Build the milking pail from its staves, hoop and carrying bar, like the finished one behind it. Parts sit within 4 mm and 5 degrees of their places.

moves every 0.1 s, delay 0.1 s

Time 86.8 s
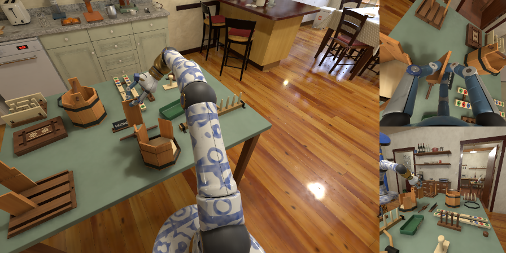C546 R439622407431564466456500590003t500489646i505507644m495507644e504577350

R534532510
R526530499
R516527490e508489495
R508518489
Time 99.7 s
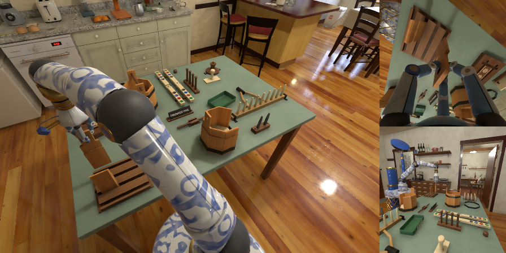C546 R406617359498600501450498587002t500487646i506505645m496505645e474549308

R542466515506492505500
R545471516508490506500
R547474516510489506500
R548476517511488504500
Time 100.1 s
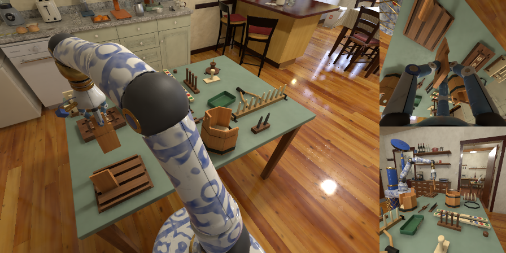C546 R424604365488599510441485579002t500487646i506505645m496505645e491538300

R548478518511487502500
R549481518510486500500
R549482518509486497500
R549483518507487495500
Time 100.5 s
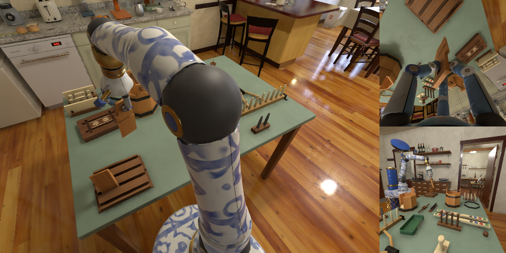C546 R444595373482596523427472562002t500487646i506505645m496505645e504533292

R549484519506487494500
R550486519505487493500
R550487519504487492500
R550488519503487491500
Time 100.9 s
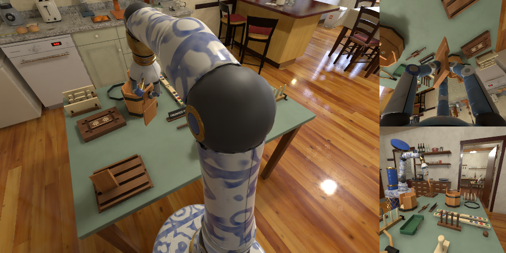C546 R466588381486595528414474544002t500487646i506505645m496505645e509532290

R550490520503487491500
R551491520503487491500
R551492520503487491500
R551493519502487491500
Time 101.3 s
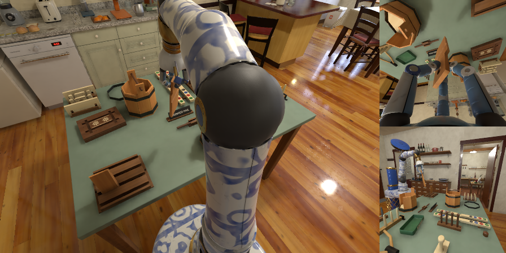C546 R488584390493595530405485526002t500487646i506505645m496505645e511533293

R551495519502487491500
R551497520502486491500
R551498520501486491500
R551500519499487491500
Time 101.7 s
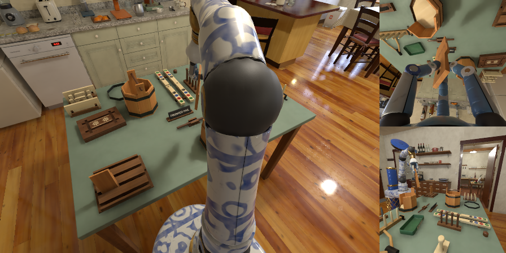C546 R510582398499595531400497506002t500487646i506505645m496505645e512534299

R551503519497487492500
R551506520495487493500
R551509521493486494500
R550513520491486495500
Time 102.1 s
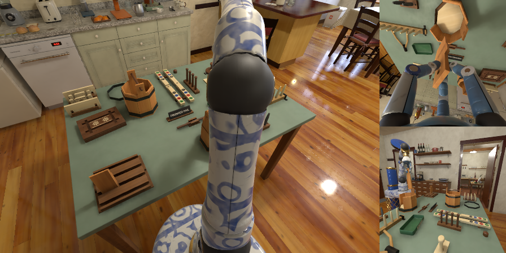C546 R532584406504597525401507486002t500487646i506505645m496505645e516540314

R548519519490487497500
R544527517489488499500
R540534515489489500500
R530541511491492501500
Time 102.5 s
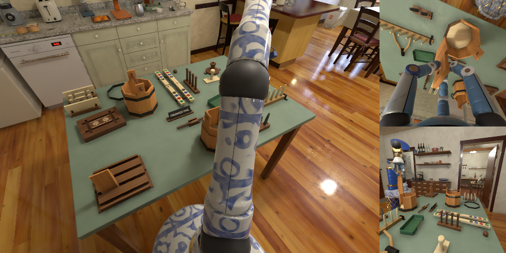C546 R552594413503599509406506466002t500487646i506505645m496505645e528556335

R519548506494494501500
R505551501496496500500
R496550497498498500500
R491542496499499500500e488492496
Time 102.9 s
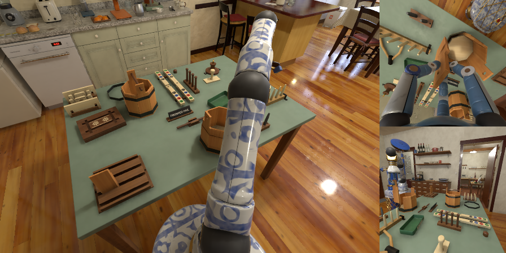C546 R558615415502600500409502458002t500487646i506505645m496505645e529560338

R492531495e489494496
R494517497
hold
R500499500
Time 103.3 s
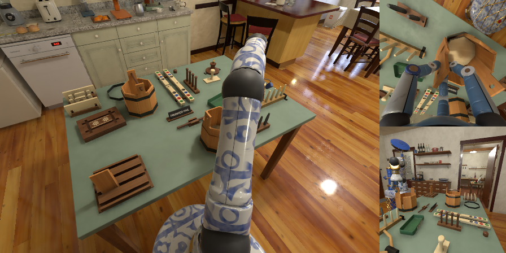C546 R556626413501600500410501457002t500487646i506505645m496505645e527558337

hold
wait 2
R499500499
R497500498
R495501497501501500500
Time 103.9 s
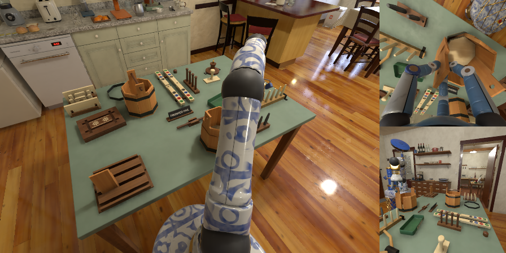C546 R556626413502600500410501457002t500487646i506505645m496505645e526558337

R495501497
R495501497
R495501498
R495500497
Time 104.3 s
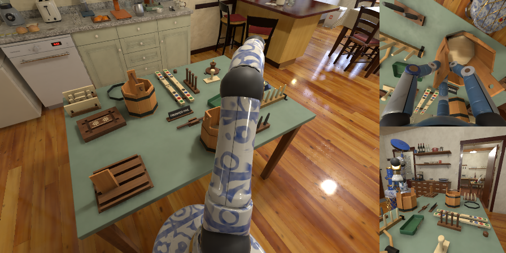C546 R554627412502600501409502458002t500487646i506505645m496505645e525556335

R495500497
R495501497
hold
R499502500
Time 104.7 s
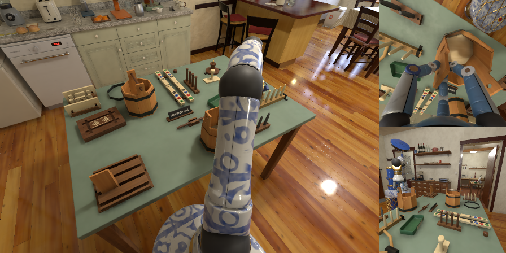C546 R552627411502600501409502458002t500487646i506505645m496505645e524555334

R500504500
R500505500
R500505499
R500506499
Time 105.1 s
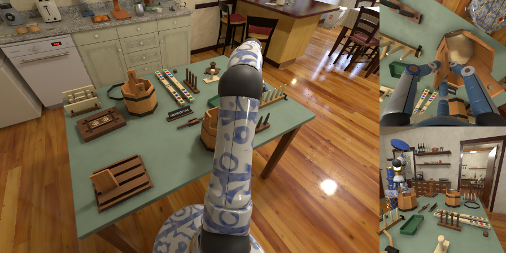C546 R551629411502600501409502458002t500487646i506505645m496505645e524555335

R500506500
R500505501
R501505500
R501505499
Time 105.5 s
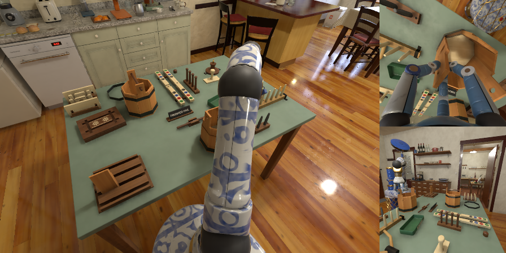C546 R551631411502600501409502458002t500487646i506505645m496505645e524556335

R500505500
R500505500
R500506500
R500505500
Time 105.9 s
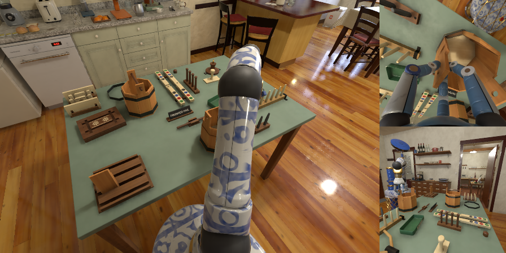C546 R552634411502600501409502458002t500487646i506505645m496505645e524556335

hold
R500501500500500499500
hold
hold
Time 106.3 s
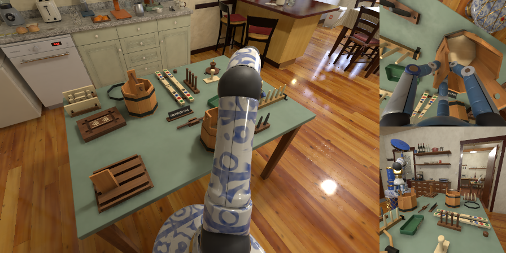C546 R552635411502600501409502458002t500487646i506505645m496505645e524556336

Rt500515492i483489487m517489487
R500500500t500501500i499500500m501500500
Rt500499500i501500500m499500500
Rt500499500i501500500m499500500
Rt500498499i501500499m499500499
Rt500498499i501501499m498501499
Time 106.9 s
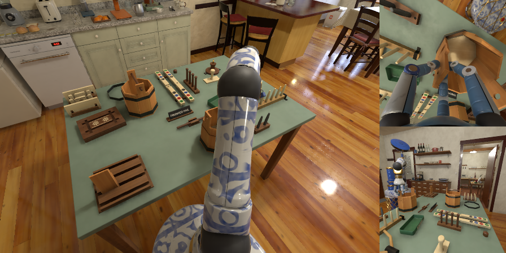C546 R552635411502600501409503458007t500484647i508506646m494506646e524556336

Rt500491499i509504500m489505500
Rt500488500i512506501m486506501
Rt500492501
Rt500499501i507503501
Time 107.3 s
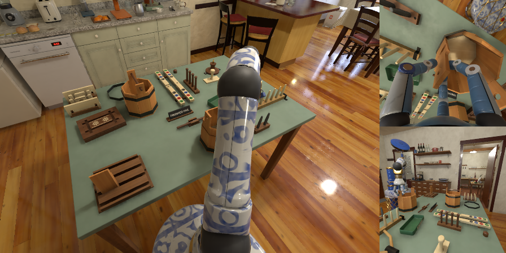C546 R552635411502600501409502458027t500474646i516510646m484511646e524556336

R500492500t500498500i506503500m494503500
R500478500t500496500i507503500m493503500
R500465499500501500500
R499457499
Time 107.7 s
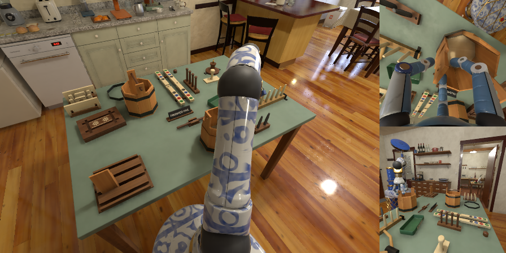C546 R551629411502600501409503458041t500471646i524514646m476514647e524555334

R492457495499502500500
R481461489498505499500
R470468484497507499500
R461475480495510499500
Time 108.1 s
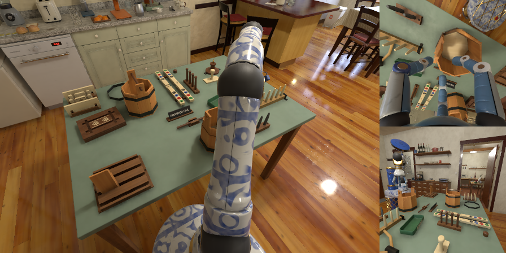C546 R548613409503600500408503462045t500470647i526515646m474515647e522552331

R457482477494512499500
R455486475493515499500
R454490474492516499500
R454493475492517499500e480494490
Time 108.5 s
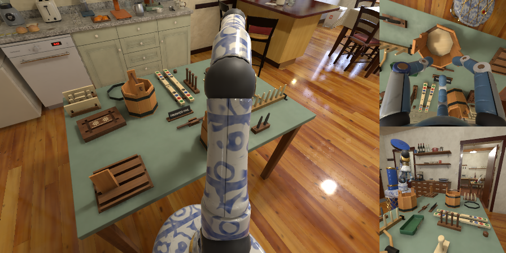C546 R528604398504600491402502482045t500470647i526515646m473515647e512545323

R453496475492517500500
R453497474492517500500
R454499474492517501500
R453500474492517502500
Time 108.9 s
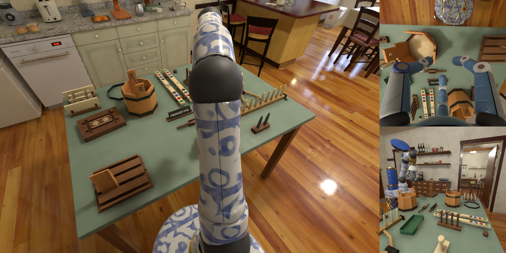C546 R508602387501598480400502506045t500470647i526515646m473515647e506542317

R453501474491516502500
R454502474492516502500
R454504474492517503500
R454505474492517504500
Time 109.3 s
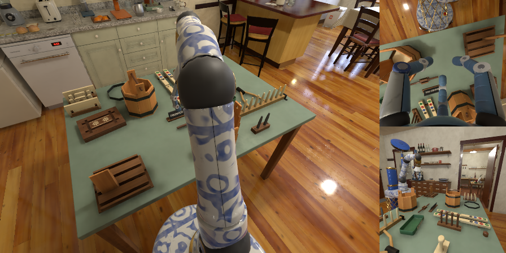C546 R488603375492595470405502530045t500470647i526515646m473515647e502541313

R454506474493517504500
R454507474493517504500
R454508474493517504500
R455509474493518505500
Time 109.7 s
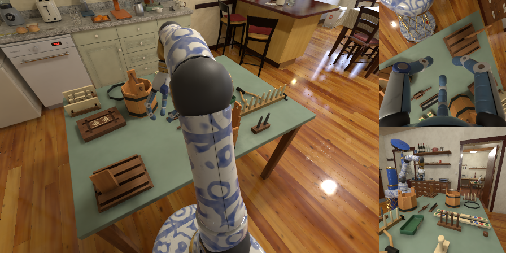C546 R468605364479591464415501553045t500470647i526515646m473515647e500539308

R455511474494518506500
R455512474495517506500
R455514474495517506500
R456516474495517506500
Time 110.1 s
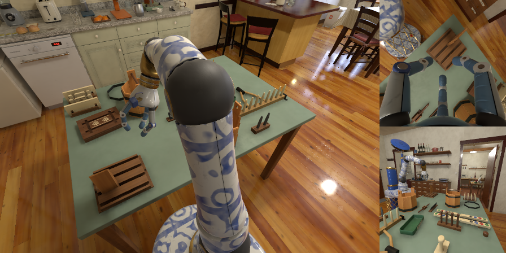C546 R448610353464586464431501572045t500470647i526515646m473515647e500536301

R457518475496515506500
R458521475497513505500
R459525477498511504500
R462530478499508504500
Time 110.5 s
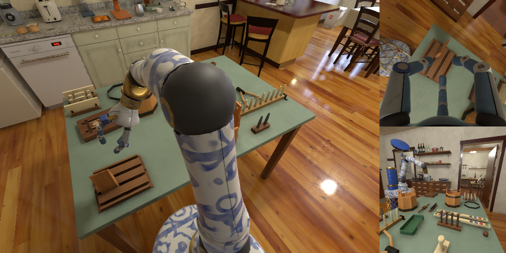C546 R430618343451581468447501585045t500470647i526515646m473515647e498536298

R471532483499505503500e484504502
R482531490e484505505
R491523495
R497511499500501500500
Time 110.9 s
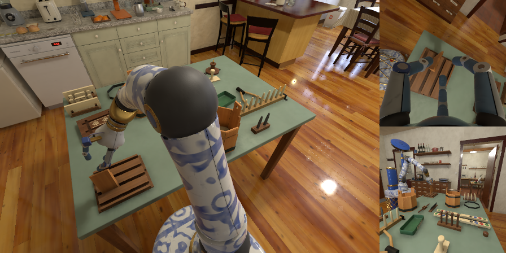C546 R419630337447579470452501587045t500470647i526515646m473515647e492538300

hold
R500500500
hold
R500503500t500505500i496498500m505498500
R499508499501500500500
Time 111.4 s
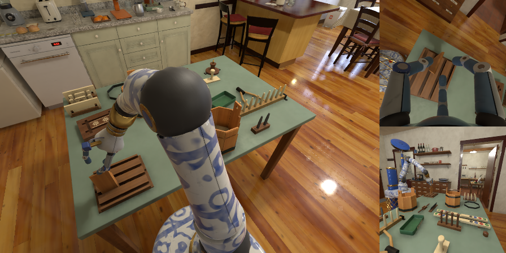C546 R418632337446579470452501588045t500470647i526515646m474515647e492538300

R497514499t500505500i496498500m504497500
R496519498t500505500i496498500m504497500
R496522498t500505500i496498500m504497500
R497520498t500505500i496498500m505498500
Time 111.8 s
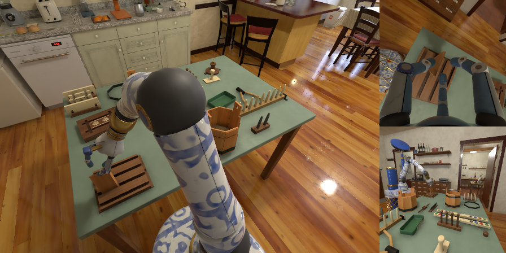C546 R417639336446579470452500588032t500477647i522512646m479512647e489540303

R498516498t500505500i496498500m505497500
R498511499t500505500i496498500m505497500
R499507499t500505500i496498500m505497500
Rt500505500i496498500m505497500
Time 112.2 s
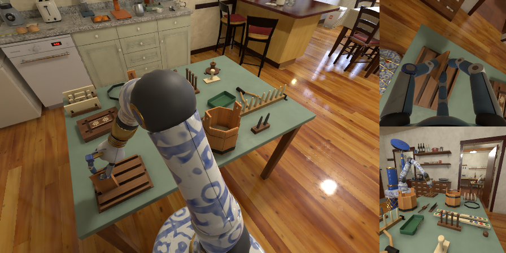C546 R416645335446579471452500588021t500483647i517510646m485509647e486542305

Rt500505500i496497500m505497500
Rt500505500i496497500m505497500
Rt500500499i496497500m500500499
Rt500499499i495497500
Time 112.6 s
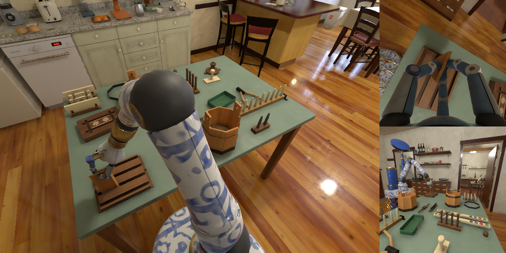C546 R416645335446579471452500588012t500487648i513508647m489507648e486542305

Ri495497500
Ri495496500
Rt500507497i493495495m508495496
Rt500519490i480488484m521487486
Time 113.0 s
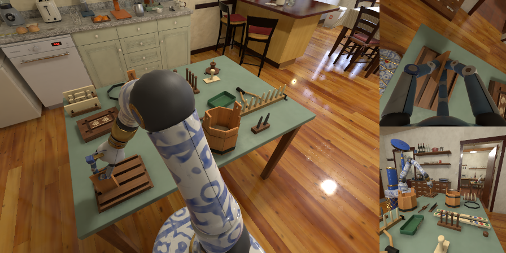C546 R416645335446579471452500588011t500484647i509506648m488508646e486542305

Rt500528482i471482472m531482474
R500494500t500530480i473481473m528482475
R500486500i472481472m528482474
R500476500t500528482
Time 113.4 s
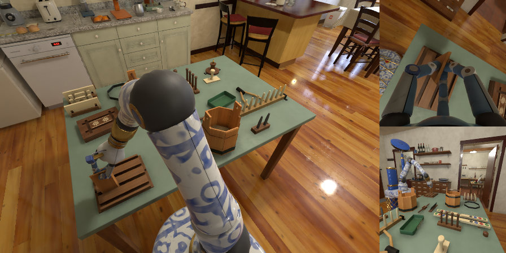C546 R416644335446579471452500588002t500488646i504505644m494505643e487541304

R501467501
R509461503500502501500
R520459506500505501500
R531461510500508500500
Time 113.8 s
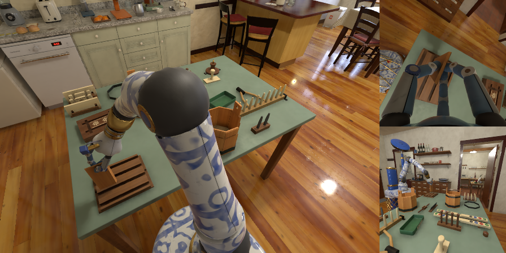C546 R418629336445579472454500589002t500488646i504505644m494506643e496536297

R539465513499511500500
R544470514499515500500
R548473515500519499500
R549476514500522499500
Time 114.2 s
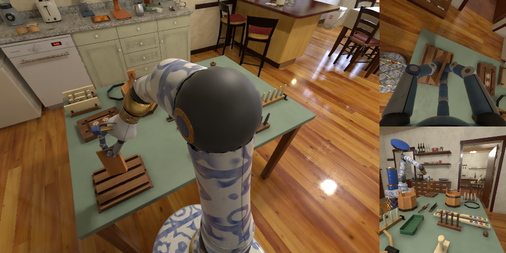C546 R435615342440578483472500596002t500488646i504505644m494506643e510532286

R549478515500524500500
R550480516500525500500
R550482516499526499500
R551484516499526499500
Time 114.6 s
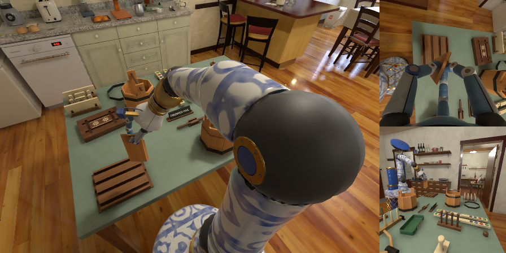C546 R456606349438578505507500600002t500488646i504505644m494506643e523531271

R551485517500525499500
R551486517500525499500
R551488518500526500500
R551490518500526500500
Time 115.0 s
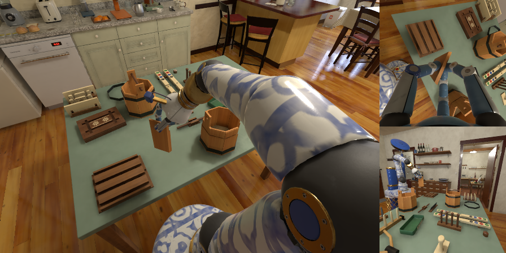C546 R478599356444578526543501590002t500488646i504505644m494506643e527533260

R552491518500526499500
R551492519500526499500
R551493519500525499500
R552495519500526499500
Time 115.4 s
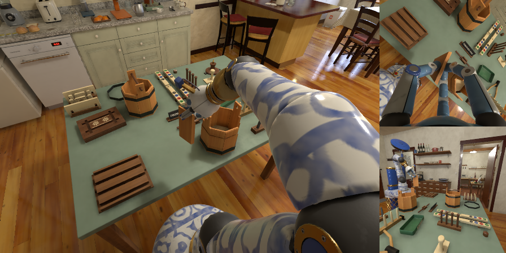C546 R501596364457578545573501568002t500488646i504505644m494506643e525534255

R552497520500526499500
R551499520501526499500
R551502521500526499500
R551504521500526499500
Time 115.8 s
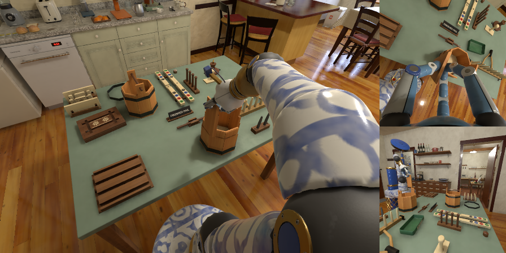C546 R523595372476578558593501537002t500488646i504506644m494506643e521533258

R551507522500526499500
R550512522501526499500
R548517522501525499500
R544523522500523499500
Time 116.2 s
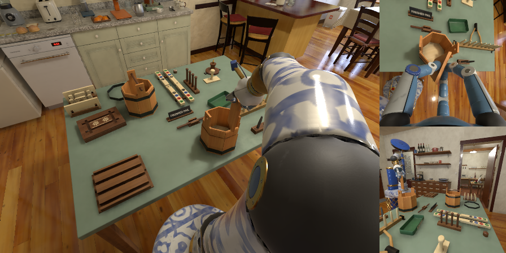C546 R545598381499578562600501500002t500488646i504506644m494506643e519531269

R539529521500520499500
R530537519501516499500
R521544516501513499500
R510550512500510499500
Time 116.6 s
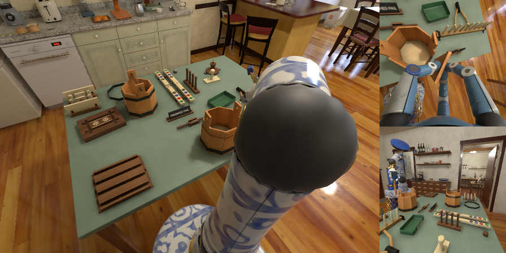C546 R560612389515578561597501474002t500488646i504506644m494506643e519532285

R498553509500506499500
R492548506
R492538504
R495524501
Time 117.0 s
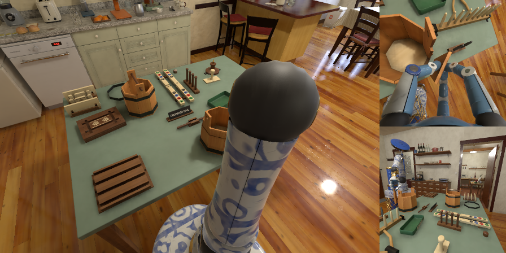C546 R560632393520578559595501467002t500488646i504506644m494506643e521534297

R497511500
hold
hold
hold
